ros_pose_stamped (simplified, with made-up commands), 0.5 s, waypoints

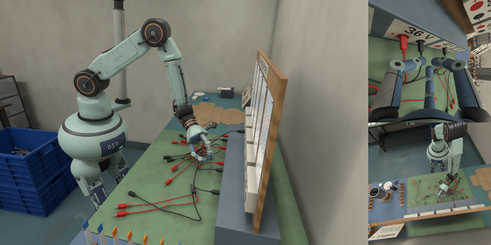R 532 100 85, 75 -39 -54, -16 -89 42, 12, tips 0 -16 145, 11 7 144, -11 6 144. Base. Camera 860 -543 556, -52 75 -40, 82 57 -1
pose: {position: {x: 0.5318, y: 0.0998, z: 0.0848}, orientation: {x: 0.877, y: 0.017, z: 0.423, w: 0.229}}
gripper: {position: 0.0120}
thumb: {thumb_x: 0.0000, thumb_y: -0.0164, thumb_z: 0.1445}
index: {index_x: 0.0110, index_y: 0.0065, index_z: 0.1436}
middle: {middle_x: -0.0112, middle_y: 0.0062, middle_z: 0.1437}
base: {forward: 0.0000, left: 0.0000, turn_left: 0.000}

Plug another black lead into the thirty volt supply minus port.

pose: {position: {x: 0.4661, y: 0.1151, z: 0.0761}, orientation: {x: 0.856, y: -0.244, z: 0.319, w: 0.326}}
gripper: {position: 0.0217}
thumb: {thumb_x: 0.0000, thumb_y: -0.0195, thumb_z: 0.1470}
index: {index_x: 0.0160, index_y: 0.0095, index_z: 0.1467}
middle: {middle_x: -0.0162, middle_y: 0.0092, middle_z: 0.1468}
base: {forward: 0.0003, left: 0.0001, turn_left: 0.000}
